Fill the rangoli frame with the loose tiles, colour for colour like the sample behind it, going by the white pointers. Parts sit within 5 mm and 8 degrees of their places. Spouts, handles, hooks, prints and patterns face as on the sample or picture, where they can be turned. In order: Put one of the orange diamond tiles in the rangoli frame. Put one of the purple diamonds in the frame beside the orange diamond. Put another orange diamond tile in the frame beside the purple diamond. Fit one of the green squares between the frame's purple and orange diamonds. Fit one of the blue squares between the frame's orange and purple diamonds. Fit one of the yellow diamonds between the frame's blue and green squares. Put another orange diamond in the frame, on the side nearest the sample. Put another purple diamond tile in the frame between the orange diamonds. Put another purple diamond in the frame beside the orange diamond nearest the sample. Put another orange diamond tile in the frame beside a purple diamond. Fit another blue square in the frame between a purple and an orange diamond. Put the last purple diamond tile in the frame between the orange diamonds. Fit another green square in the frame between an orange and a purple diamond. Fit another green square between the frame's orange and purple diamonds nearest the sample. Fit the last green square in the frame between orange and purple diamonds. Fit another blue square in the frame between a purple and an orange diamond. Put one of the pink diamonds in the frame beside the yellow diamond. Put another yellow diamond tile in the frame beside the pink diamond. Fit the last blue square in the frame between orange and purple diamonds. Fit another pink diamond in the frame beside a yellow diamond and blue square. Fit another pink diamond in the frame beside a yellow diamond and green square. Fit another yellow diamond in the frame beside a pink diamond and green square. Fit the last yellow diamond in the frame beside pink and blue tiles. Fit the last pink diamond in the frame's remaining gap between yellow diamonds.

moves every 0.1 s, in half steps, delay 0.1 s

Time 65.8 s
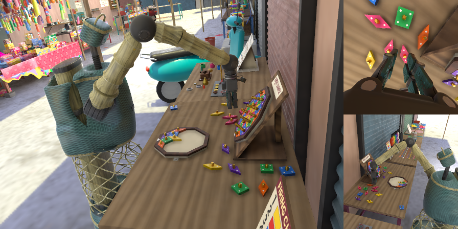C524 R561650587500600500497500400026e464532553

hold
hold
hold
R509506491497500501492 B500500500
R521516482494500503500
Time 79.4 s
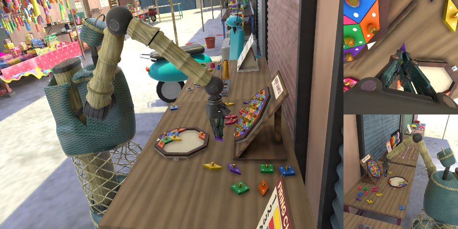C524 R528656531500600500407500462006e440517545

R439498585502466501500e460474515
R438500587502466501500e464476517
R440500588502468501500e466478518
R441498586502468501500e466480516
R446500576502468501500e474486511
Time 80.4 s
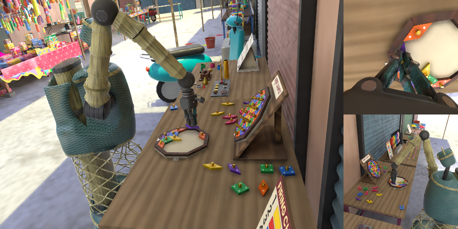C524 R502660568500600500439500420006e429510552

R500510500e512504499
R500506500e506502501
hold
hold
hold
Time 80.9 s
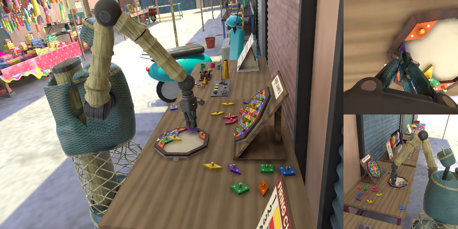C524 R502662568500600500440500420006e431510552

R500502500500508500500
R500506500500514500500
R500508500500510500500
R500510500
R503510504
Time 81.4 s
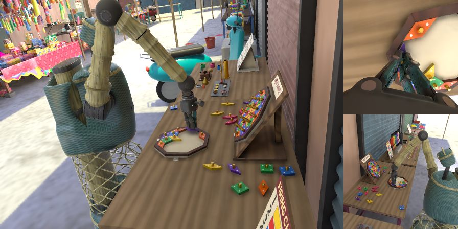C524 R502663568500600500434500424006e432510554

R505510507
R504510505
R501508503500500500510
R502504501500500500509
hold
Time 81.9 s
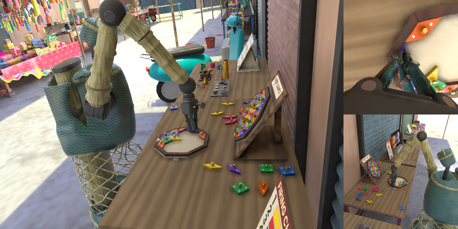C524 R503666568500600500434500424016e435512555

R499500502
R499496502
R500478500
R504462502500500500511
R514460512
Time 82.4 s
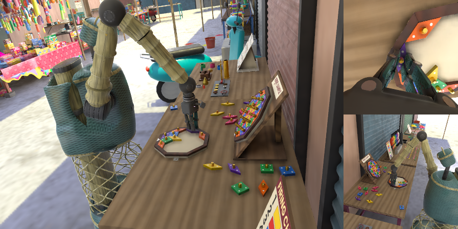C524 R503663568500600500434500424015e432510555

R532468526500498500500
R555484538
R569496550500498500500e549520519
R578502557500496500500e558526524
R584502560
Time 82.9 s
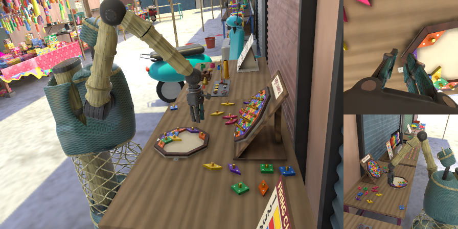C524 R516657578500600500436500423026e440513561

R584502563502496501500
R585500566
R586502564501498498500
R586502564501496498500
R586502564501496498500e558538531
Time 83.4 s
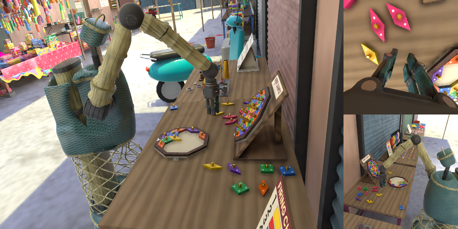C524 R539658595499600500438499422026e457522572

R585502561
R585502561501498498500
R584500563501496498500
R586500564501496498500
R587502562501496498500
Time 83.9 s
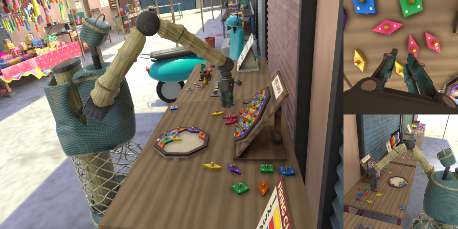C524 R563658612499600500441499420026e472534583

R587502562
R585502561501496498500e553562537
R582502559e549566535
R579502556501498498500e546568538
R567500549501496498500e538562536
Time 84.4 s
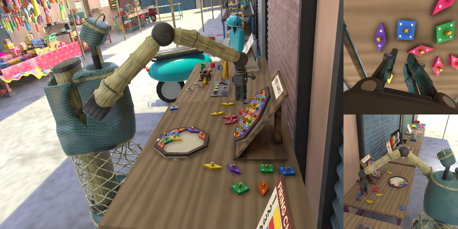C524 R586658629499600500443499418026e487553594

R554502540e531552530
R536510526e524540519
R522518514499498497500
R508518506
R502510501
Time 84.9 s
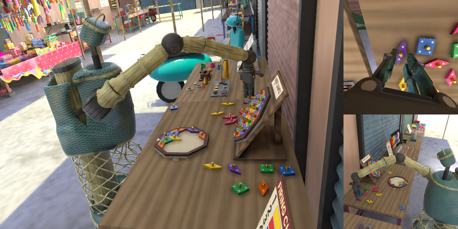C524 R598660637499600500445499417026e492563600

R498504499
hold
R500500500
hold
hold
hold
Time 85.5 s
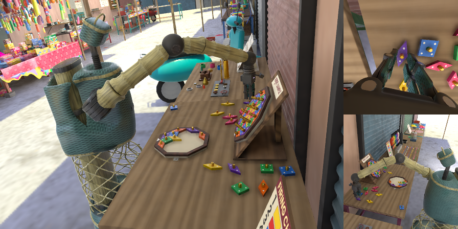C524 R598661637500600500445500417026e492563600

R501514498
R503528495500498500500
R502530496
R501518498
R498506499
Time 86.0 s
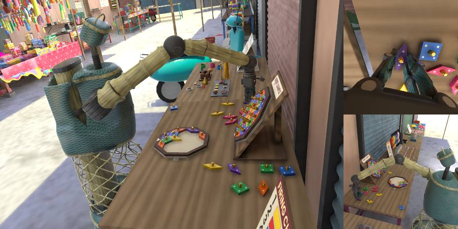C524 R598667636500600500446500416026e494565599

hold
hold
R499498502500500500474
R499498502
hold
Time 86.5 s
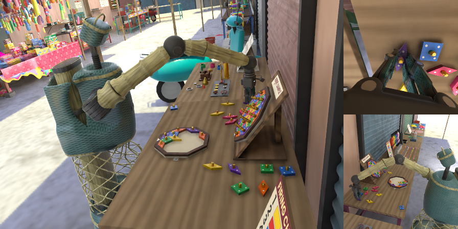C524 R598667636500600500446500416007e494565599

hold
R500498500
R500480500
R499462497500498500500
R487450486500492500500
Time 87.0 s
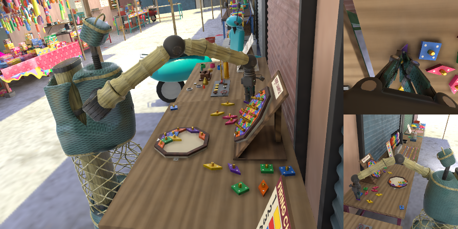C524 R598663636500600500446500416006e493563599

R475452471502484501500
R462466453502476501500
R449486439500472500500
R438496429500470500500e464446427
R434496424500470500500e462450419
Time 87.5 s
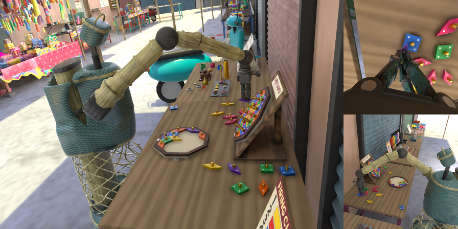C524 R586656622501600500466500406006e484549585

R433498421499470502500
R433498421499470502500
R435498422499470502500
R433498421499470502500
R433498421500470500500e456474416
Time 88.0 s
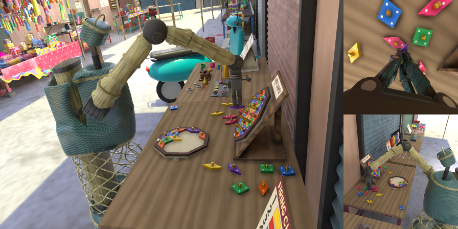C524 R568656601500600500495500400006e473537564

R433498421500468500500
R434498420501468503500
R433498421499470502500
R435498422499470502500
R435496422499470502500
